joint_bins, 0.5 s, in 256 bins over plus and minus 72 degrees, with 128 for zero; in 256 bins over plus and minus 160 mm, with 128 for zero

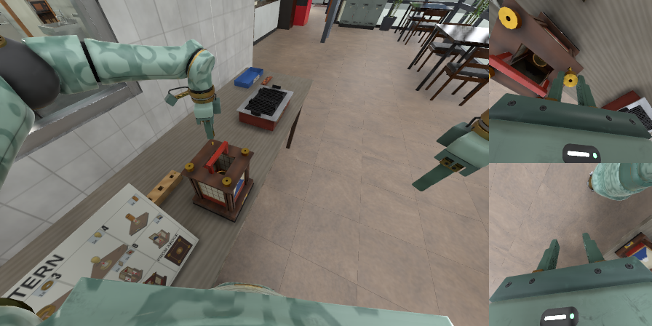R joints 64 75 -40 124 -142 144 139, 353 -366 1131, 1 -1 -100, -50 86 -1, 46. L joints 108 26 -111 78 -103 94 -58, 548 157 1062, 0 0 -100, 98 20 0, 25. Torso joints 384. Base. Camera 128 6 1416, 64 5 -77, 8 -100 0

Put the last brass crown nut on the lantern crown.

128 128 128 128 128 128 128 106 128 128 128 128 128 128 128 43 128 128 128 128
